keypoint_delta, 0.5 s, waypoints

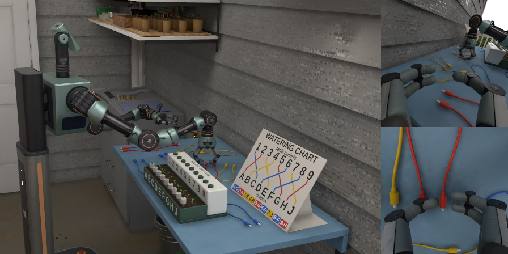R 98 829 2180, 0 100 0, -100 0 -4, 23, tips 0 -21 129, 12 19 130, -12 19 130. L -76 721 2531, 78 11 -62, -61 -7 -79, 28, tips 0 23 130, 12 -22 131, -12 -22 131. Base. Camera 842, 1 28 96, 100 -2 0

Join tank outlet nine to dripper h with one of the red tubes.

R489515499504500501495499500t500500500i500500500m500500500 L499500500503501504498500496t500500500i500500500m500500500 B500500500
